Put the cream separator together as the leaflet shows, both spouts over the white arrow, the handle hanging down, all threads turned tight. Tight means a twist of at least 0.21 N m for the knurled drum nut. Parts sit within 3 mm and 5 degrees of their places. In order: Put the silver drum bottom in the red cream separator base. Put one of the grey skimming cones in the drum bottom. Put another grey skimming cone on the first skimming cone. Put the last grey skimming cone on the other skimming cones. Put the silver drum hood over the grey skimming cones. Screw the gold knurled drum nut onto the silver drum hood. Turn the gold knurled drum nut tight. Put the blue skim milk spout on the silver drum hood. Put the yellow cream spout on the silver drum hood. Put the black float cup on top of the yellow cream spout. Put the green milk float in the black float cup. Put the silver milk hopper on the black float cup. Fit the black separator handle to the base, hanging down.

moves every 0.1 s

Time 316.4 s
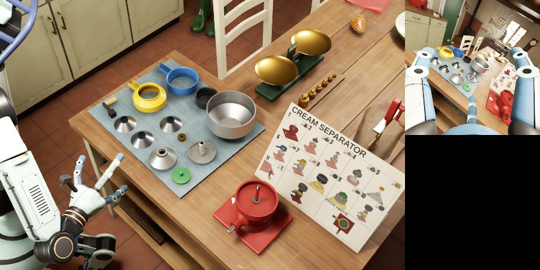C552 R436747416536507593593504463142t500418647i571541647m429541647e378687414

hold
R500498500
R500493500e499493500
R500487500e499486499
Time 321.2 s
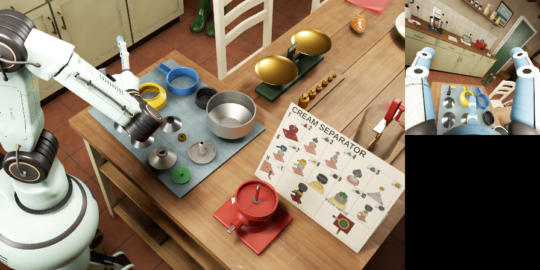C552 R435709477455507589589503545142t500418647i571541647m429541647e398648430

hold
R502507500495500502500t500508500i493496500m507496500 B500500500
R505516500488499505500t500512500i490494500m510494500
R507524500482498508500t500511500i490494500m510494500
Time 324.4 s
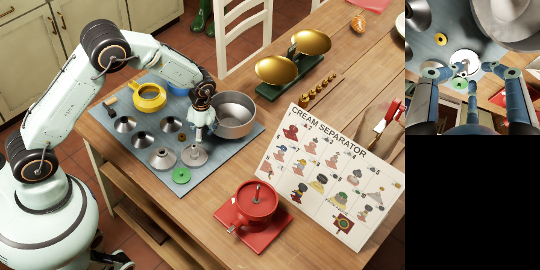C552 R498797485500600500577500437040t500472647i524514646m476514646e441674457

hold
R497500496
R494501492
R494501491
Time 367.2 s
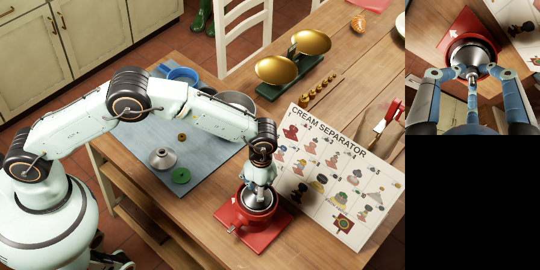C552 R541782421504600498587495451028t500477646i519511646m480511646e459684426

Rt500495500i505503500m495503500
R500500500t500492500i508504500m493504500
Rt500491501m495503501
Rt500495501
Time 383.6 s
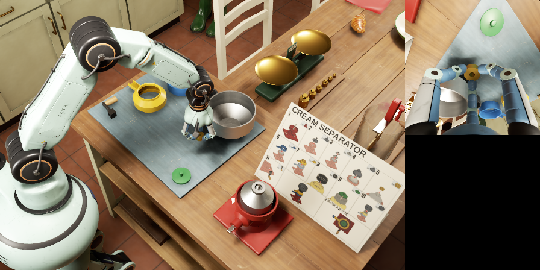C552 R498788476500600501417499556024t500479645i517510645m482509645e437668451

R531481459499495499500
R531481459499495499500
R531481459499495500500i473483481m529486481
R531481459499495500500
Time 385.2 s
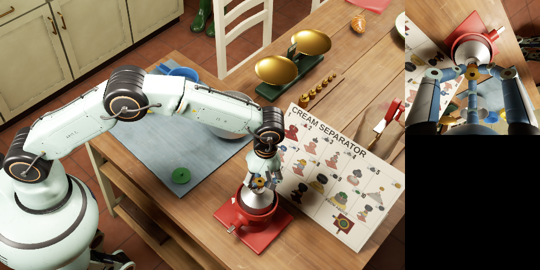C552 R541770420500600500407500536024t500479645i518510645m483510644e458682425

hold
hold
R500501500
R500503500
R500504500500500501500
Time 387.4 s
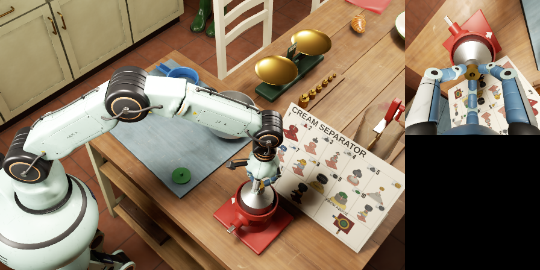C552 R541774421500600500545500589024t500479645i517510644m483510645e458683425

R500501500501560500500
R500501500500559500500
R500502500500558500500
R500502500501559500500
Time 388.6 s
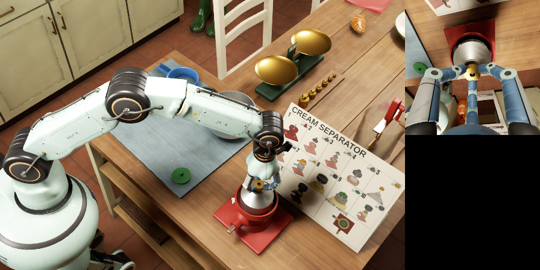C552 R541774420500600500512500401024t500479645i517510645m483510645e459683425

R501501501500558500500
R501501501500558500500
R501502500500558499500t500517492i478487486m522487487
R501502500500558499500t500506498i492495497m508495497
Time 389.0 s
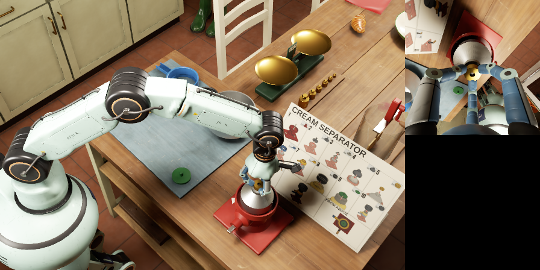C552 R541774420500600500424500435025t500479645i517510645m483510645e458683425

R501502501500554500500t500499500i501500500m499500500
R501502500500533500500t500497500i502501500m498502500
Rt500496500i503502500m497502500
R500501500500502500500m498501500
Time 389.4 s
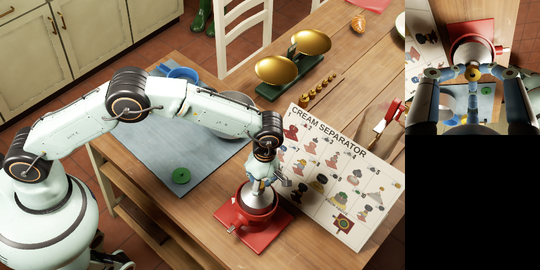C552 R541774420500600500402500482031t500476645i520511645m480512645e458683425

Rt500499500
Rt500499500i502501500m498501500
R500500500500495500500t500498501i503501501m497501501
R501499500500475500500t500497501i503502501m496501501
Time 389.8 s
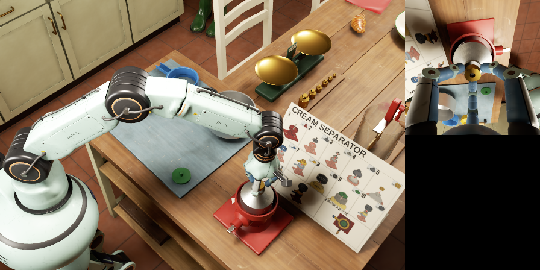C552 R541774420500600500402500481034t500475645i522513645m479513645e458683425

R501499500500454500500t500497501m497501501
R500499500500444500500t500497501i502501501
R499499500500443500500
R500498500500443500500m499501500
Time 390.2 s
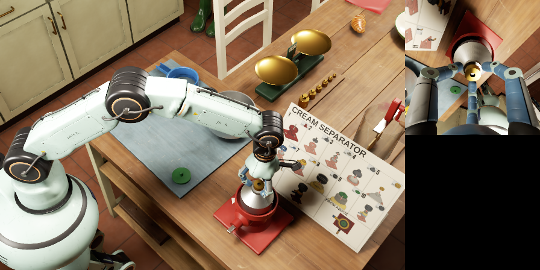C552 R541774421500600500445500416041t500471647i525514647m475514646e458683425

R500499500500443500500
R500499500500442500500
R500499500499441500500
R500499500499442500500
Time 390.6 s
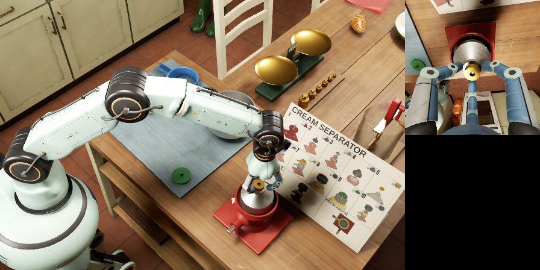C552 R541773420500600500529500404042t500471647i525514647m475515646e458683425

R500500500500442500500
R500500500500443500500
R500500500500443500500
R500500500499442500500
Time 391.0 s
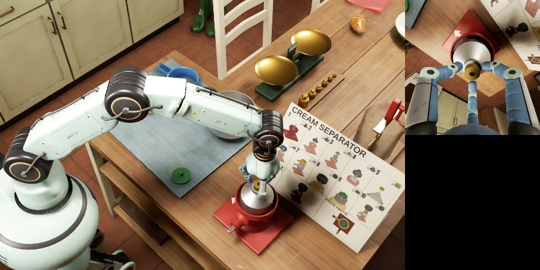C552 R541773421500600500592500462042t500471647i525514647m475515646e458683425

R500500500499441500500
R500500500500443500500
R500500500500443500500
R500501500499441500500
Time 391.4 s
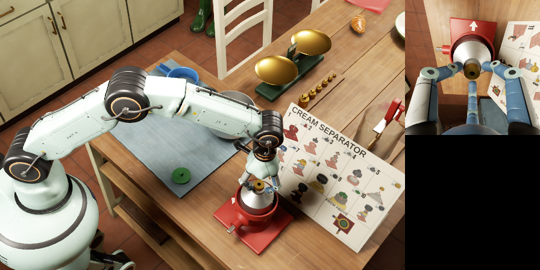C552 R541773421500600501588499547042t500471647i525514647m475515646e458683425

R500500500499441500500
R500500500499443500500
R500500500499442500500
R500500500499442500500
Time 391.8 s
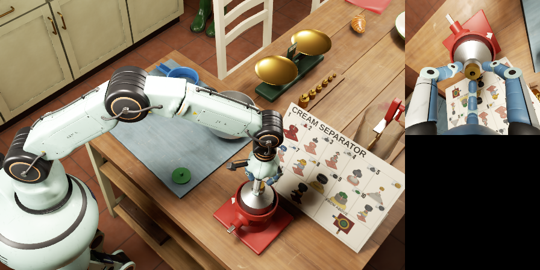C552 R541773420500600500530500595042t500471647i525514647m475515646e458683425

R500500500500442500500
R500500500500443500500
R500500500499442500500t500505500i495498500m505497500
R500500500499443500500m508495500
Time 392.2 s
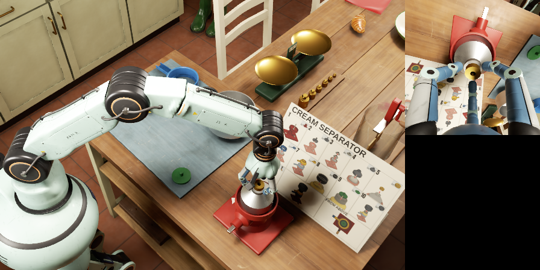C552 R541773420500600500436500577041t500471647i525514647m475515646e458683425

R500500501500446500500t500505500i495498500m504498500
R500500500500467500500t500505500i495497500m504497500
Rt500503499i496497499m503498499
Rt500510496i487492493m513492494
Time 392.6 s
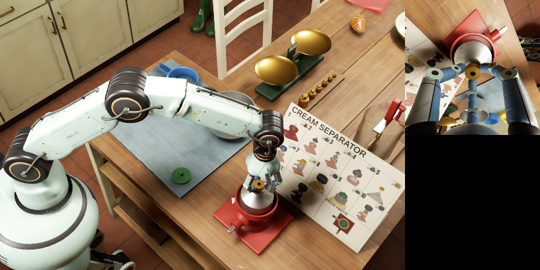C552 R541773421500600500406500535030t500478647i520512647m480511647e458683425

R500500500500500500500t500513494i482489490m518490491
Rt500510495i486491492m514492492
R501500500500504500500t500511495i484491492m515492492
R500500500500525500500
R500499500500547500500t500512495i481490490m517490491
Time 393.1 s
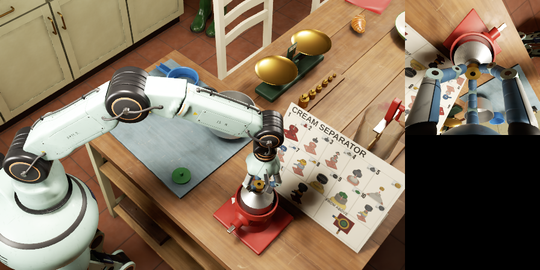C552 R541773421500600500413500550026t500479645i519511646m482510646e458683425

R500499500500556500500t500515493i478488488m520488488
R500499500500557500500t500517492i476487486m523487486
R500499500500558500500t500518491i475486484m524486485
R500499500501558500500i476487485
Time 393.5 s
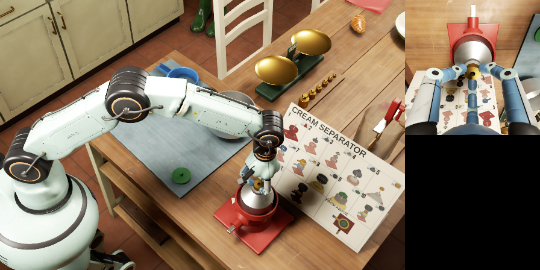C552 R541773420500600500481500598025t500479645i519511646m482510646e458683425

R500499500501558500500
R500499500500558500500m523487486
R500499500500557500500
R500499501501557500500
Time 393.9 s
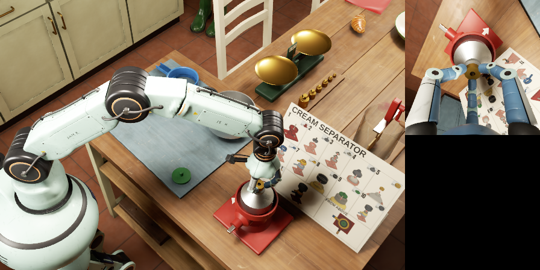C552 R541773420500600500564500577025t500479645i518511646m482510646e458683425

R500499501501559500500
R500499500500558500500
R501499501500559500500
R501499501501558500500
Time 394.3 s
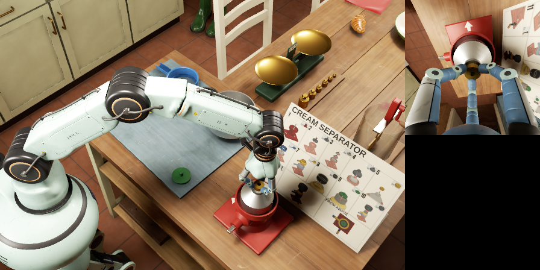C552 R541773420500600500600500499025t500479646i518511646m482509646e459683425

R501499501501559499500
R501499501500559499500t500518491i478487486
R501499501500557500500
R501499501501558500500
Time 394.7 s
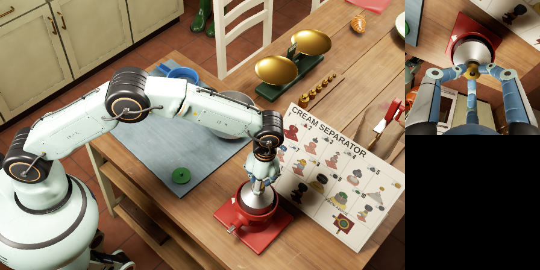C552 R541774420500600500563500422025t500479645i517511646m482509646e459684425

R501499500501559499500
R501499500500558499500
R501499501500558500500
R501499501500558500500
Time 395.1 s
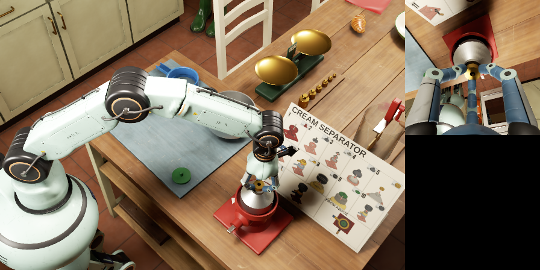C552 R541774420500600500479500402025t500479645i518511646m482509646e458683425

R501499500500558500500
R501499500500559499500t500513494i483489491m519491490
R501499500500558499500t500504498i494496497m507497497
R501499500500553500500t500499500i501500500m499500500
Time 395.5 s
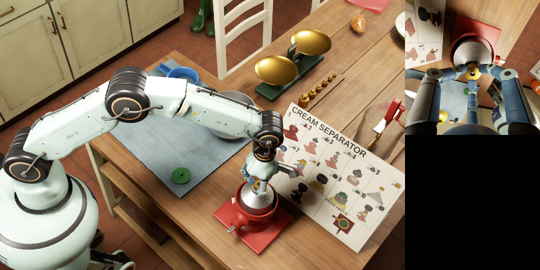C552 R541774421500600500411500454026t500479645i518511646m482510646e458683425

R501500500500534500500t500497500i502502500m497501500
Rt500495500i503502500m496501500
R500500500500502500500t500492501i505503500m494503500
Rt500495501i505502500
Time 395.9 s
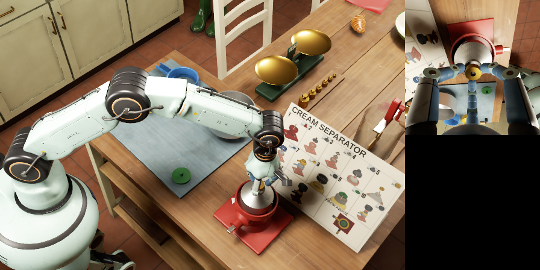C552 R541773421500600500401500483035t500474646i522513646m478512646e459683425

Rt500497501
R500500500500496500500m499501500
R500500500500475500500t500499500
R500500500500453500500
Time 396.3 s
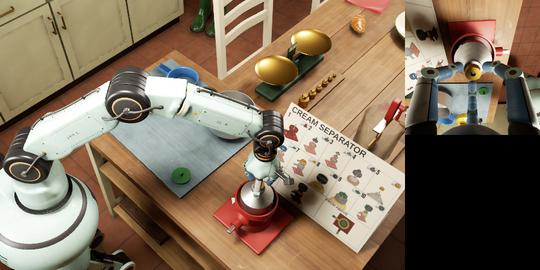C552 R541773421500600500406500467043t500471647i526515646m474514646e459683425

R499500500500444500500
R499500500500443500500
R500500500500442500500
R500501500500442500500
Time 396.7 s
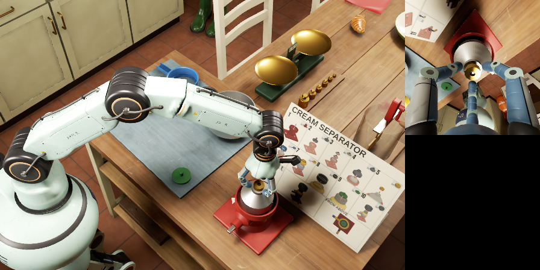C552 R541773421500600500454500411043t500470646i526515646m474514646e458683425

R500501500500442500500
R500500500499443500500
R500500500499443500500
R500500500500441500500
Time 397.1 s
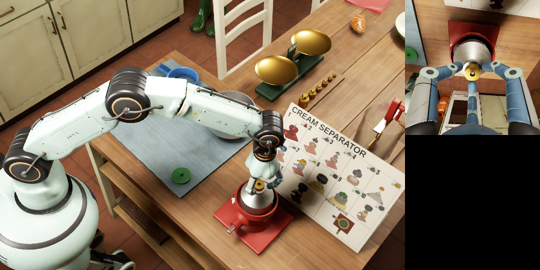C552 R541774421500600500549500413043t500470646i526515646m474514646e458683425

R500500500500442500500
R500500500500442500500
R500500500500443500500
R500500500500442500500
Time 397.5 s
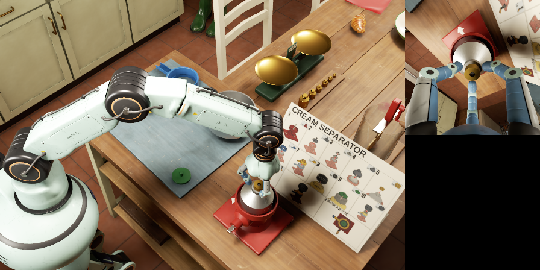C552 R541774421500600500598500482043t500470646i526515646m474514646e458683425

R500500500500441500500
R500500500499443500500
R500500500499442500500
R500499500500442500500
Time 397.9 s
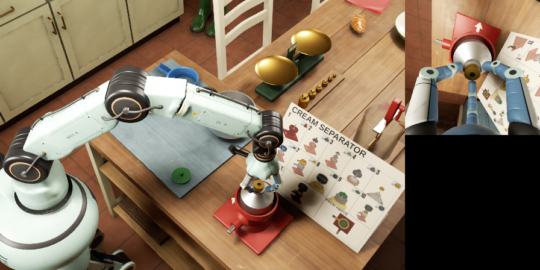C552 R541774421500600500582500557043t500470646i526515646m474514646e458683425

R500500500500443500500
R500500500499441500500
R500500500499442500500
R500500500500442500500
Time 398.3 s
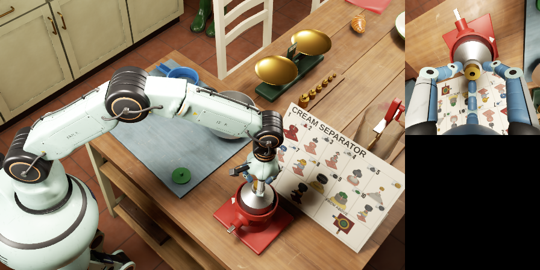C552 R541774421500600500498500600043t500470646i526515646m474514646e458683425

R500500500500442500500
R500500500499442500500t500505500i496498500m505498500
R500500500499443500500t500510500m508496500
R500500500500447500500t500504500i496498500m504498500
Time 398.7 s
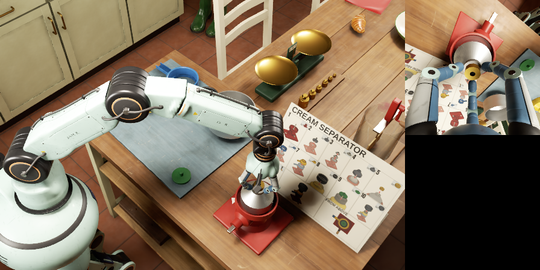C552 R541774421500600500421500561036t500475646i523514646m478513646e458683425

R500500500500468500500t500505500i496498500m504498500
R500500500500489500500t500499500i496498500m503498500
Ri496498500
Rt500505498i494496497m506497497
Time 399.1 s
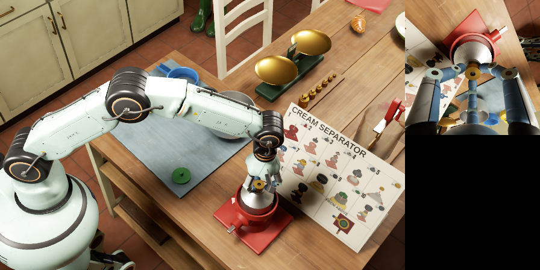C552 R541774421500600500406500535030t500477647i520512647m480511647e459683425

R500500500500504500500t500514495i485491492m516491492
R500500500500525500500t500520490i477486485m524487485
R500500500500547500500t500519491i477487486m523487486
R500500500500556500500
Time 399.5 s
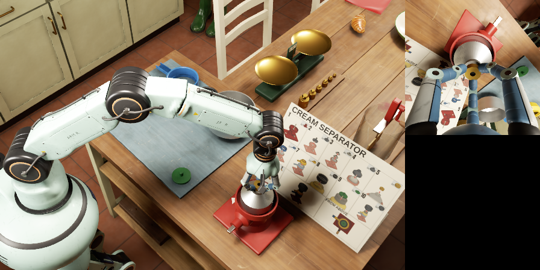C552 R541774421500600500419500559026t500479646i519510646m483511646e458683425

R500499500500558500500i476489487m521485487
R500499500500557500500m520485487
R500499500501558500500
R500499500501559500500
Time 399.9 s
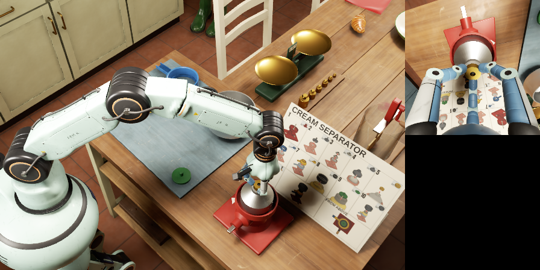C552 R541774420500600500504500600025t500479646i519510646m483511646e459684425

R500499500500558500500i477490487m519486487
R500499501500558500500
R500499501500558500500
R500499501501558500500
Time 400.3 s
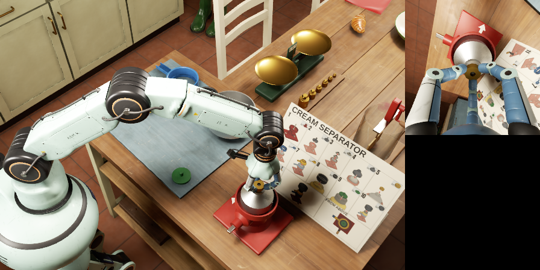C552 R541774420500600500580501560025t500479646i519510646m483511646e459684425

R500499501501558499500t500517492i477491488
R501499501500558499500
R501499501500558500500
R501499501501558500500
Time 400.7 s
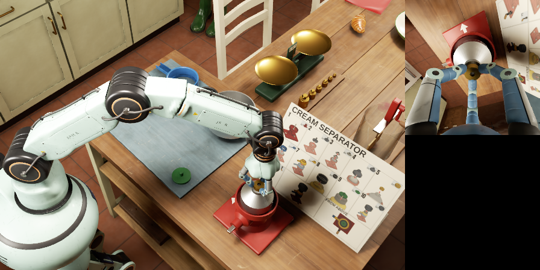C552 R541774420500600500599500488025t500479646i518510645m482510646e459684425

R501499500501558500500
R501499500500559499500
R501499500500559499500
R501499500500559500500
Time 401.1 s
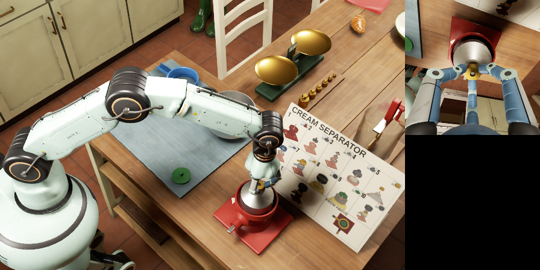C552 R541774421500600500544500410026t500480646i518511645m482510646e458683425

R501499500500558500500
R501499500500558499500
R500499500500558499500
R500499500501558500500
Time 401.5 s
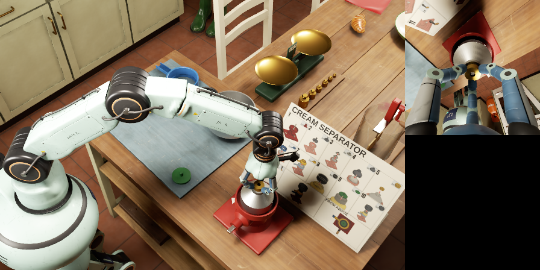C552 R541774421500600500458500409026t500480646i518511645m482510646e458683425

R501499500501558500500t500513494i483492492m517489491
R500499500500558500500t500504499i494497498m506496498
R500499500500554500500t500499500i501500500m499500500
R500500500500533500500t500497500i502502500m497501500
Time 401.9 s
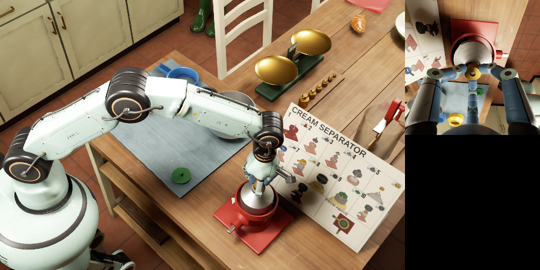C552 R541774421500600500404500473028t500479646i519511646m481511646e458683425

R500500500t500495499i503503499m495502499
R500500500500502500500t500492500i505504500m494503500
Ri505502500
Rt500496501i504501501
